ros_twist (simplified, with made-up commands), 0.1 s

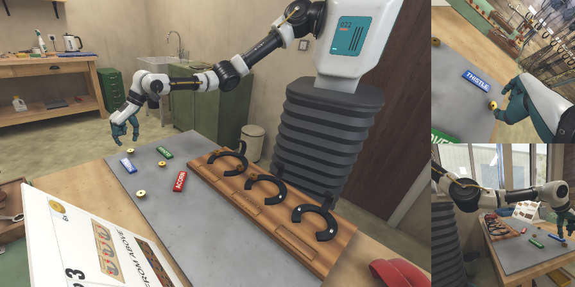R 535 -569 70, -1 0 -100, 97 -24 -1, 23, tips 15 21 124, 15 73 125, 6 44 74, -10 40 66, -22 39 60. Base. Camera 910 48 447, -73 -46 -50, -55 83 5

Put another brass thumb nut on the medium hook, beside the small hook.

twist: {linear: {x: -0.022, y: -0.004, z: -0.070}, angular: {x: 0.00, y: 0.00, z: 0.00}}
gripper: {position: 0.023}
thumb: {thumb_x: 0.000, thumb_y: 0.000, thumb_z: 0.000}
index: {index_x: 0.000, index_y: 0.000, index_z: 0.000}
middle: {middle_x: 0.000, middle_y: 0.000, middle_z: 0.000}
ring: {ring_x: 0.000, ring_y: 0.000, ring_z: 0.000}
little: {little_x: 0.000, little_y: 0.000, little_z: 0.000}
cmd_vel: {linear: {x: 0.000, y: 0.000}, angular: {z: 0.00}}
